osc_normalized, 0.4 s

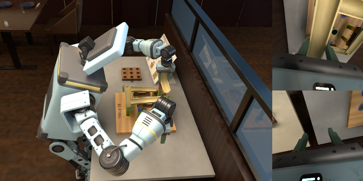R 412 -411 316, 6 4 -100, 12 99 5, 64. L 573 36 303, 0 0 -100, -99 14 0, 47. Base. Camera 89 -1069 1193, 20 74 -64, 97 -22 5

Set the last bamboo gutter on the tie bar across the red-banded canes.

[0.000, 0.000, 0.000, 0.000, 0.000, 0.000, -0.16, 0.001, 0.006, -0.145, 0.010, -0.006, 0.005, 0.33, 0.000, 0.000, 0.000]
